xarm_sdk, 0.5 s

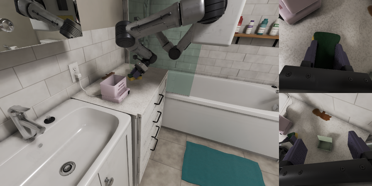R 559 -168 1130, 52 56 -65, 68 -73 -9, 94. L 438 95 914, 49 54 -68, 74 -67 0, 38. Base. Camera 14 902 1306, 36 -78 -52, -90 -43 1
right.set_servo_cartesian([559.4, -168.2, 1129.8, -172.5, -49.2, 37.2])
right.set_gripper_position(850)
left.set_servo_cartesian([438.5, 95.1, 913.8, 180.0, -47.0, 48.1])
left.set_gripper_position(342)
base.move(0.0, 0.0, 0.0)

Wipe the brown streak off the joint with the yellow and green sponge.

right.set_servo_cartesian([559.5, -168.3, 1129.7, -172.5, -49.1, 37.2])
left.set_servo_cartesian([551.3, 58.7, 926.4, 180.1, -46.1, 27.7])
left.set_gripper_position(317)
base.move(-0.1, 0.0, 0.0)
